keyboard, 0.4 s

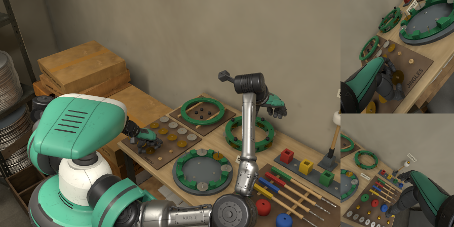R 240 690 856, 0 100 0, 73 0 68, 96, tips 15 -12 123, 21 106 124, 4 106 125, -13 107 122, -28 104 102. L -160 1092 1177, 0 100 2, -93 0 -38, 23, tips 16 -20 106, 17 -73 107, 6 -44 69, -10 -41 62, -22 -40 56. Base. Camera 1107, -4 60 80, 100 6 0

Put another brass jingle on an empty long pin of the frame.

L> r6 x3 thumb 0 -2 0 index -1 2 1
